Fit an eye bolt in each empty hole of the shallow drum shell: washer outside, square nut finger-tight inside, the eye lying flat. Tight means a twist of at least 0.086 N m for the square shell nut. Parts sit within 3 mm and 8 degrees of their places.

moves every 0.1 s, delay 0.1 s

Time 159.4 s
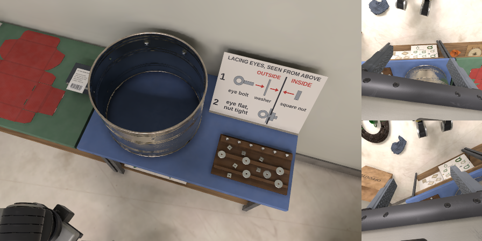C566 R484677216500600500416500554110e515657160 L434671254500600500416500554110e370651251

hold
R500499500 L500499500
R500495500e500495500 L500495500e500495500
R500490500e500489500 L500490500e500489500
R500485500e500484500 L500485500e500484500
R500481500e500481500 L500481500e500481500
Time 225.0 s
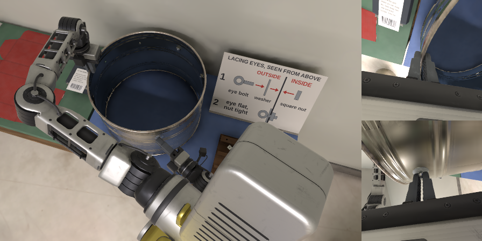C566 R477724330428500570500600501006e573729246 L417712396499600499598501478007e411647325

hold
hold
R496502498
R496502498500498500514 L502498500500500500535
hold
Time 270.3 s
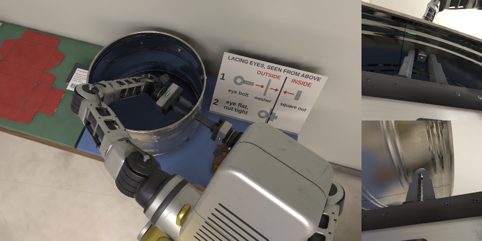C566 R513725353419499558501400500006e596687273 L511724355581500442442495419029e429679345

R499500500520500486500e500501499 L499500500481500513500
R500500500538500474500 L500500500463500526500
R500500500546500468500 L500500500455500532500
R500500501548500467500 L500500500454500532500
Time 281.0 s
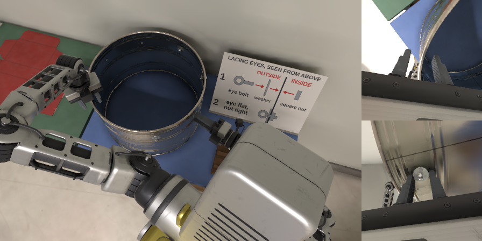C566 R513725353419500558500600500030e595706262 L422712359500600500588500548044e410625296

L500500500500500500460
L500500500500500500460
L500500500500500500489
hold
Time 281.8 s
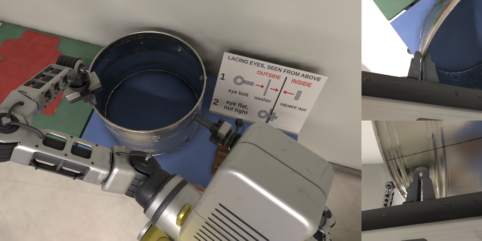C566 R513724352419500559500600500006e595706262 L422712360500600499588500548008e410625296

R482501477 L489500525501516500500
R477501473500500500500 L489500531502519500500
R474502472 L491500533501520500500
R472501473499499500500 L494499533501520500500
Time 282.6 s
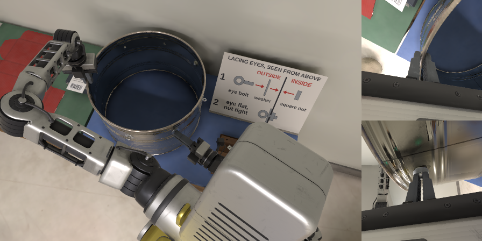C566 R493724335422500563500600500006e590719252 L416712384499600500600501502008e409637314

R463501484499499500500 L506498532501520499500
R464502486499500500500 L508498529501519499500
R471501490 L508498522500515499500
R479501494 L506498514500511499500
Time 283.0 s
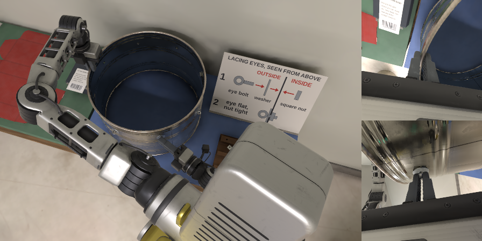C566 R479724330424500565500600500006e577726250 L418712399500600500597500475008e412648327

R488501497 L504498506
R493501498
hold
hold
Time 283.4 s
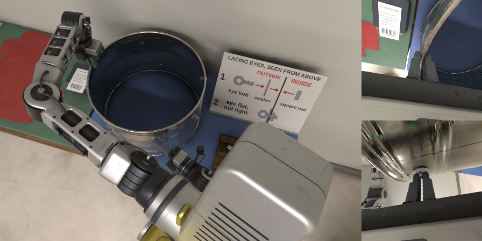C566 R476724329424500565500600500006e575726250 L418712401499600500596501472008e413650329

R497501499500499500516 L502498499500502499536
hold
L501499499
hold
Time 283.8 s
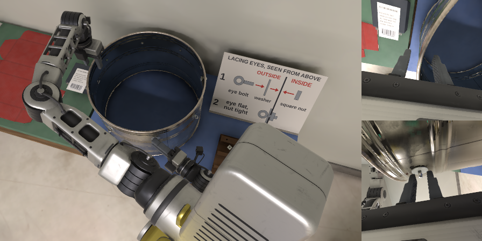C566 R475724329423500564500600500022e575727250 L419712400500600500596500471044e413650329

R501500499 L500498500
R502500496 L500492500
R506501493 L500486498500499500500
R512500490 L501480492500496500500
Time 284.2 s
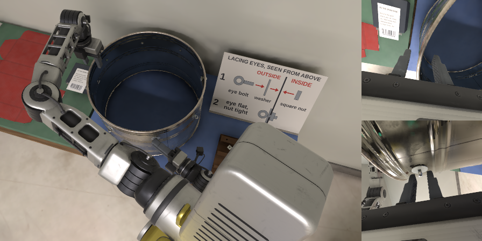C566 R476724328423500564500600500022e576726250 L419710400500600500595500470044e413650329

R520500491 L502477483500491500500e493485483
R531500496500499500500 L503481470500483501500e490477471
R540500502500498500500 L504488458500476500500e489472461
R545499508 L505493449500471500500
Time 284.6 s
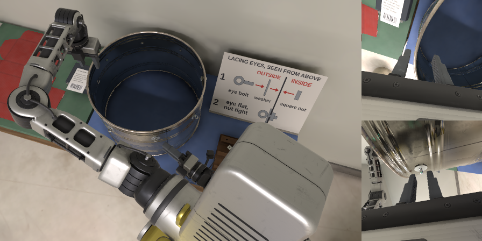C566 R489725325422500563500600500022e589723246 L420701388500600501600501494044e409639316

R545499514500498501500 L505496445500469500500
R542500519 L505499446499470499500
R538500523500499500500 L504503453499474499500
R533500525500499500500 L503511465500480499500
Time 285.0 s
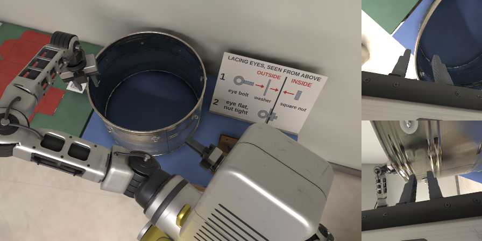C566 R506725332421500561500600500022e599717246 L422700367500600501594500533044e407630300

R529500526500498500500 L503518478500487499500
R526501525 L501522490499494500500
R522500521500499500500 L500522498
R515500514 L500517500
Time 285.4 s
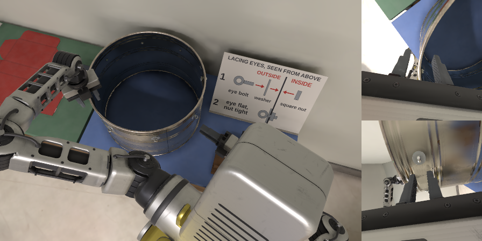C566 R520724343419500559500600500022e604708252 L422709359500600500587500549044e407628293

R509500508 L500510500
hold
L500501500
hold
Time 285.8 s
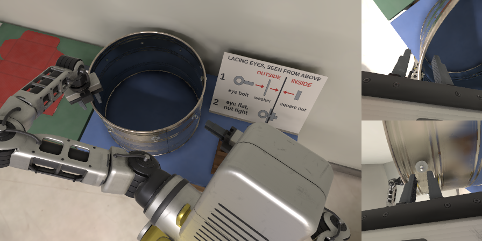C566 R522724345419500559500600500022e604707254 L422712359500600500588500548044e407628294

hold
R494500504
R487500509
R481500513
R479500514
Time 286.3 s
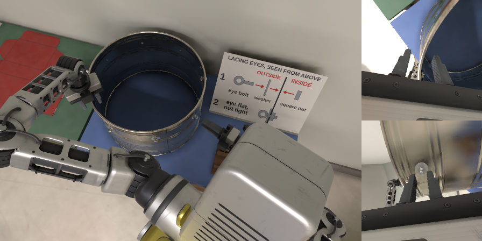C566 R517724349419500559500600500022e600707257 L422712359500600500588500548044e407628294

R484500510
R491500506e494497508
hold
hold
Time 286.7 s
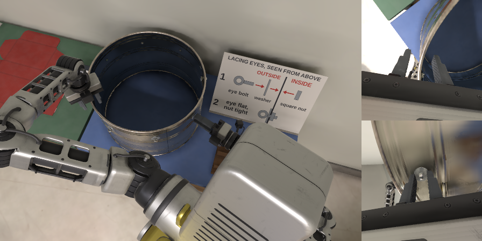C566 R513724352419500559500600500022e596707261 L422712359500600500588500548044e407628294

R500500500
hold
R500500500500500500478 L500500500500500500460
L500500500500500500460
L500500500500500500467
hold
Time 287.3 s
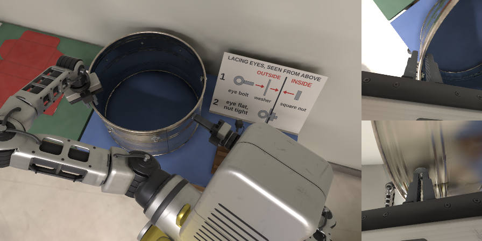C566 R513724352419500559500600500006e596707261 L422712359500600500588500548007e407628294

R499501499 L499500501
R496501494 L496500506500505500500
R491501488500501500500 L493500513500510500500
R484501480 L490500522501515500500
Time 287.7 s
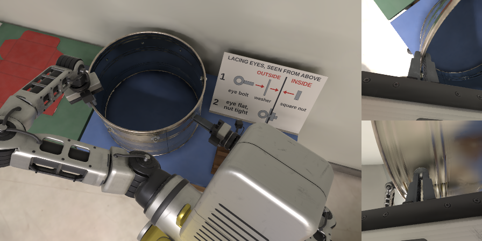C566 R512724351420500560500600500005e596708260 L422712360500600499588500547008e407629296

R478501474500500500500 L489500530501518500500
R474501472 L491500533501520500500
R472500474 L493499533501520500500
R470501475500499501500 L496499533501520500500
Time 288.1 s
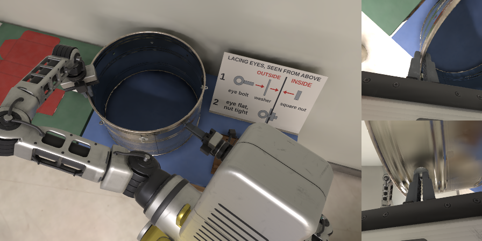C566 R503724342422500563500600500006e594715254 L417712372500600499597501525008e406635306

R468501476 L497498533501520500500
R466501479499499500500 L500498533501520500500
R464500481 L502498533501520500500
R463501483500498500500 L505498532501520499500
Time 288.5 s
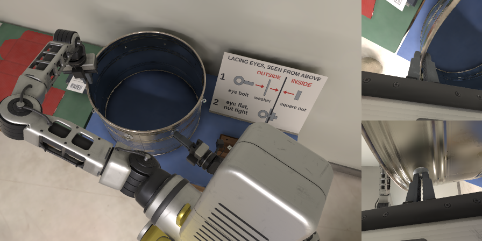C566 R492724335424500565500600500006e587722250 L416712384499600499600501502008e408641315

R463501486 L507498531500520499500
R469501490 L508498524500517499500
R476501492500498500500 L508498517501512499500
R485501496500499500500 L506498508500508499500
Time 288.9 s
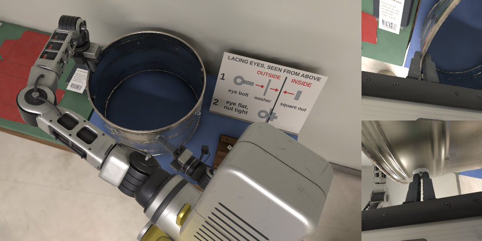C566 R479724330424500565500600500006e578726249 L417712397499600500597501477008e411649326

hold
L503498498500503499500
L503498498
R496500499500498500516 L503498498500502499536
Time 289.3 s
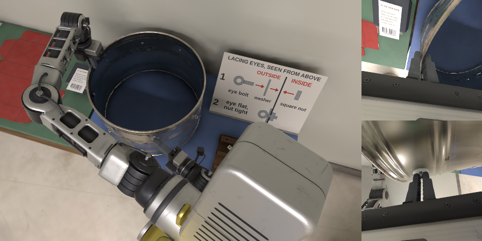C566 R477724329424500566500600500006e575727249 L418712400499600500596501473007e412651328

hold
hold
hold
L500500500
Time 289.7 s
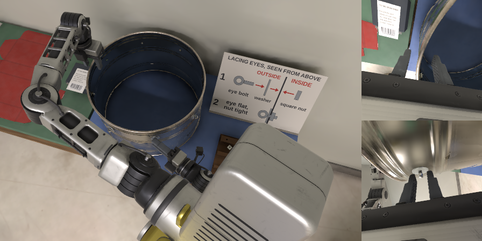C566 R475724329424500564500600500022e575727249 L419712399500600501596500472043e412651328

R502500497 L500495500
R504500493 L500488499
R510501491 L500481494500497500500e497496495
R518501490 L501477487500493500500e494491488
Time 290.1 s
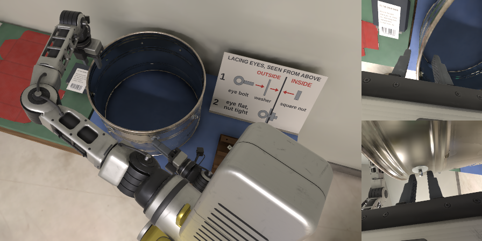C566 R477724327423500564500600500022e577727248 L419708399500600500596500472043e411650326

R528499494500499500500 L503480474500486500500e490482476
R537499500 L504486461500478500500
R544500507500498500500 L505491452500473500500
R547500513 L505495446499470500500
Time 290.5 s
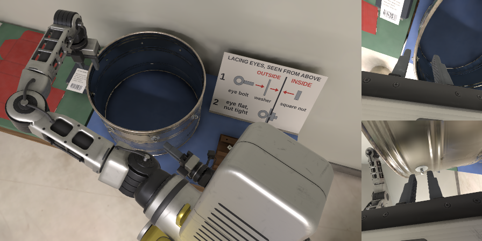C566 R488724325423500564500600500022e587724245 L420701388500600501600500492043e408643317

R544500519500498500500 L505499446499470500500
R538500522500498500500 L505502451500472499500
R534500525500498500500 L504508463500478499500
R530500526500498500500 L503515475499485499500
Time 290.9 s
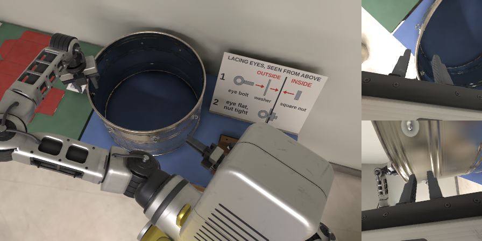C566 R507724332421500561500600500022e600715247 L421700366499600501594500535043e405633296

R527501525500498500500 L501522487499493500500
R523500522 L500524496e497506500
R517500516500499500500 L500519499
R511500510 L500512500500500500500
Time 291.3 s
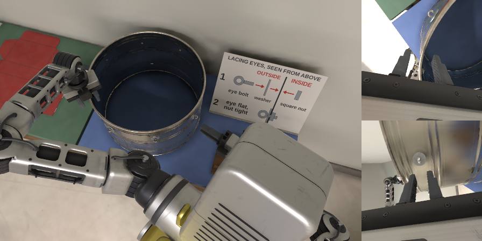C566 R520724343419500559500600500022e604707253 L422709359500600500588500548043e405632292

R505500505
L500501500
R500500500
hold
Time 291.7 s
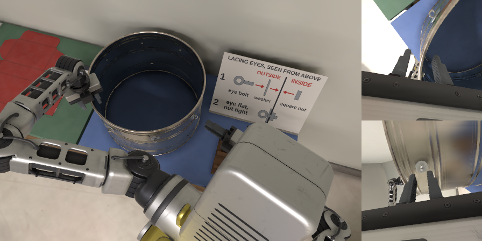C566 R522724345419500558500600500022e604706254 L422712358500600500588500548043e405633293

R500500500 L500500500
R494500504
R487500508
R481501512
R479501513
